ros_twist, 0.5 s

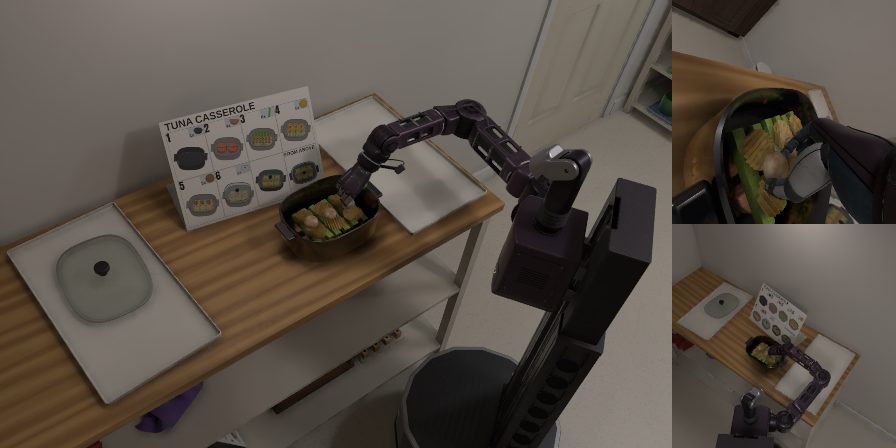R 549 -75 81, 29 -6 -96, 19 98 -1, 18, tips 13 18 105, 13 60 105, 6 37 56, -8 35 50, -18 34 45. Base. Camera 209 1154 1398, 19 -64 -74, -93 -35 6

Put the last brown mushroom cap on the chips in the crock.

twist: {linear: {x: 0.000, y: 0.000, z: -0.008}, angular: {x: 0.00, y: 0.00, z: 0.00}}
gripper: {position: 0.025}
thumb: {thumb_x: -0.001, thumb_y: -0.026, thumb_z: 0.003}
index: {index_x: -0.002, index_y: 0.024, index_z: 0.003}
middle: {middle_x: 0.000, middle_y: 0.000, middle_z: 0.000}
ring: {ring_x: 0.000, ring_y: 0.000, ring_z: 0.000}
little: {little_x: 0.000, little_y: 0.000, little_z: 0.000}
cmd_vel: {linear: {x: 0.000, y: 0.000}, angular: {z: 0.000}}
